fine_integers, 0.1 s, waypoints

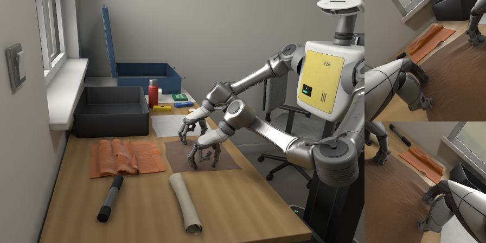R 600 -106 16, 0 0 -100, 100 2 0, 54, tips 13 16 134, 26 87 135, 7 85 135, -11 43 71. L 616 97 16, 0 -1 -100, -100 7 0, 53, tips 13 -17 134, 26 -86 135, 6 -85 135, -11 -43 71. Base. Camera 953 1004 551, -24 -90 -36, -97 24 5
60003,-10601,1627,-21970,-22391,26,5382,1295,1620,13389,2586,8715,13525,691,8530,13511,-1076,4338,7127,61637,9744,1608,21332,-22986,43,5257,1308,-1699,13390,2551,-8634,13547,637,-8519,13493,-1070,-4344,7124,0,0,0

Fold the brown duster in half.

60029,-10609,1494,-21843,-22497,63,5438,1294,1620,13371,2590,8638,13485,689,8677,13568,-1074,4338,7138,61645,9789,1468,21361,-22991,-113,4816,1307,-2145,13390,2552,-8438,13549,649,-8320,13496,-1068,-4344,7102,-1,-78,0
